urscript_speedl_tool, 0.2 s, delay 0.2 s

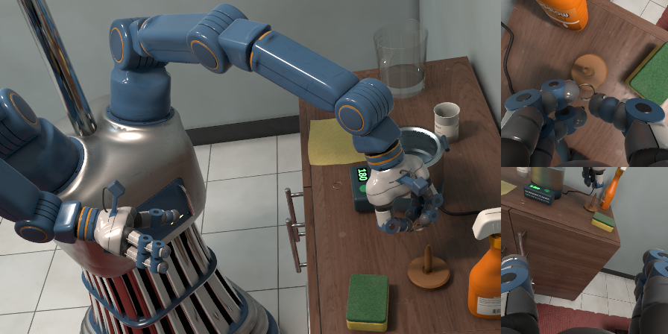R -303 812 795, 94 33 -7, 3 -27 -96, 115, tips 0 -72 116, 15 70 117, -15 70 117. L 125 826 774, 27 92 -28, -85 9 -51, 4, tips 0 16 108, 16 -15 112, -15 -8 109. Camera 940, -12 65 75, 98 18 0

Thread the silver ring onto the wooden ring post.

speedl(in_tool([0.000, 0.000, 0.000, 0.00, 0.00, 0.00]), a=5) # right
rq_move(0) # right
set_thumb([0.000, 0.000, 0.000]) # right
set_index([0.000, 0.000, 0.000]) # right
set_middle([0.000, 0.000, 0.000]) # right
speedl(in_tool([0.002, 0.002, 0.044, 0.00, 0.10, -0.23]), a=5) # left
rq_move(255) # left
set_thumb([0.000, 0.000, 0.000]) # left
set_index([0.000, 0.000, 0.000]) # left
set_middle([0.000, 0.000, 0.000]) # left
